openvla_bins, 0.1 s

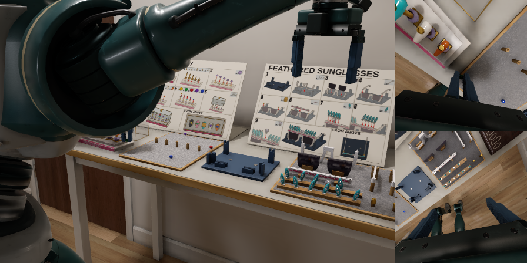R 247 -115 675, -1 96 28, 61 23 -76, 110. L -225 20 1083, -1 96 29, 100 1 -3, 10. Base. Camera 376, 1 -96 -28

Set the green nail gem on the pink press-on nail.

128 128 128 128 128 128 255 115 116 136 128 128 128 0 128 128 128
